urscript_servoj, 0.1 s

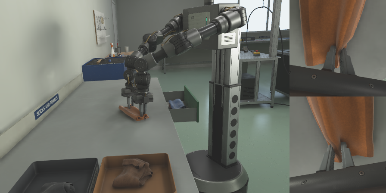R joints 72 -11 -121 28 -59 12 48, 620 -67 841, 6 0 -100, 100 -1 6, 16. L joints 73 -2 -115 38 -59 5 46, 618 107 841, 5 0 -100, -100 1 -5, 12. Torso joints 867. Base. Camera 1185 1310 1321, -42 -87 -27, -89 45 -5
servoj([1.2566, -0.1856, -2.1098, 0.4819, -1.0225, 0.2107, 0.8392]) # right
rq_move(217) # right
servoj([1.2761, -0.0397, -2.0127, 0.6700, -1.0380, 0.0929, 0.8040]) # left
rq_move(228) # left
set_torso([0.867])
set_base([0.000, 0.000, 0.0000])

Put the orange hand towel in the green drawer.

servoj([1.2810, -0.1272, -2.0455, 0.6074, -1.0350, 0.1350, 0.8666]) # right
rq_move(235) # right
servoj([1.2917, -0.0074, -1.9884, 0.7382, -1.0447, 0.0653, 0.8241]) # left
rq_move(241) # left
set_base([0.000, 0.000, -0.0003])
